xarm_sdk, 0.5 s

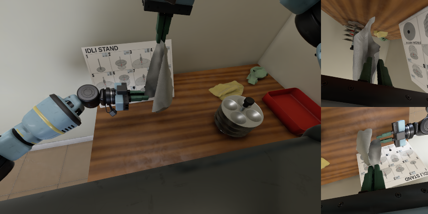R 526 -89 390, 15 14 -98, 0 99 14, 2. L 519 -20 161, 6 -97 -25, 100 6 1, 14. Base. Camera 156 -14 562, 58 -12 -80, -20 -98 0
right.set_servo_cartesian([525.7, -88.7, 389.6, 171.7, 8.5, 179.0])
right.set_gripper_position(19)
left.set_servo_cartesian([519.0, -20.0, 161.4, 177.5, 75.7, 90.8])
left.set_gripper_position(107)
base.move(0.0, 0.0, 0.0)

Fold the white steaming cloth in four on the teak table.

right.set_servo_cartesian([525.7, -88.8, 389.6, 171.7, 8.5, 179.0])
right.set_gripper_position(44)
left.set_servo_cartesian([518.8, -20.1, 161.5, 177.5, 75.7, 90.7])
left.set_gripper_position(0)
base.move(0.0, -0.2, 0.0)
